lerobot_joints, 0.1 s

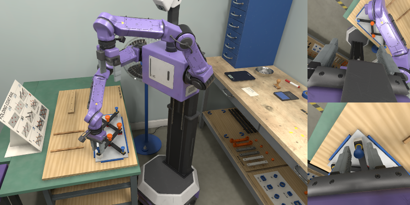R joints 95 -5 51 50 101 76 3, 592 7 88, 0 0 -100, 36 -93 0, 38. L joints 152 -2 32 56 29 -122 70, 523 75 528, 0 0 -100, 0 -100 0, 94. Torso joints 822. Base. Camera 1050 885 1001, -59 -60 -54, -72 69 2
{"right_j1.pos": 95.3, "right_j2.pos": -5.1, "right_j3.pos": 50.9, "right_j4.pos": 49.9, "right_j5.pos": 100.5, "right_j6.pos": 76.3, "right_j7.pos": 3.4, "right_grip.pos": 40, "left_j1.pos": 151.9, "left_j2.pos": -1.9, "left_j3.pos": 32.1, "left_j4.pos": 56.3, "left_j5.pos": 28.7, "left_j6.pos": -121.7, "left_j7.pos": 69.6, "left_grip.pos": 100, "t1.pos": 821.9, "forward.pos": 0.0, "left.pos": 0.0, "turn_left.pos": 0.0}

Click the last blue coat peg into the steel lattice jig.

{"right_j1.pos": 95.5, "right_j2.pos": -5.3, "right_j3.pos": 51.0, "right_j4.pos": 49.3, "right_j5.pos": 100.7, "right_j6.pos": 77.0, "right_j7.pos": 3.2, "right_grip.pos": 83, "left_j1.pos": 151.7, "left_j2.pos": -1.9, "left_j3.pos": 32.1, "left_j4.pos": 56.1, "left_j5.pos": 28.7, "left_j6.pos": -121.8, "left_j7.pos": 69.6, "left_grip.pos": 100, "t1.pos": 822.3, "forward.pos": -0.1, "left.pos": 0.0, "turn_left.pos": 0.0}
